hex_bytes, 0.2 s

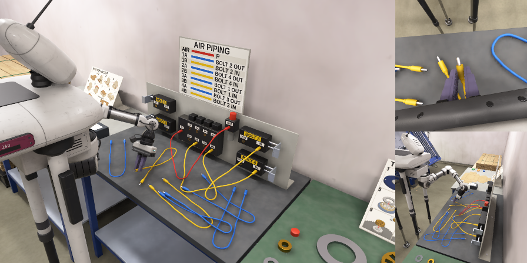R -257 803 1155, -26 86 -43, -86 0 52, 13. Base. Camera 1705, 2 46 89, 100 -4 0

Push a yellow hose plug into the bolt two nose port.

81D8946359C37FC4F8FFF800800800
